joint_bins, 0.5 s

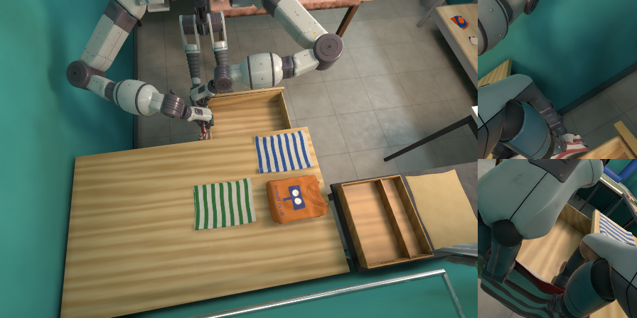R joints 76 49 -63 120 80 -65 -30, 541 -66 805, -1 -3 -100, 0 100 -3, 0, tips 21 45 155, 31 64 155, 5 63 155. L joints 106 40 -104 132 63 -43 7, 432 -64 817, 0 -1 -100, 0 100 -1, 0, tips 21 -46 154, 30 -64 154, 6 -61 155. Torso joints 416. Base. Camera 1107 -4 1814, -32 8 -94, 16 99 3

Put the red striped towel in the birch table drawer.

134 107 117 122 108 117 148 0 128 128 128 128 128 128 128 128 128 126 154 120 131 138 148 97 0 128 128 128 128 128 128 128 128 128 128 128 128 128
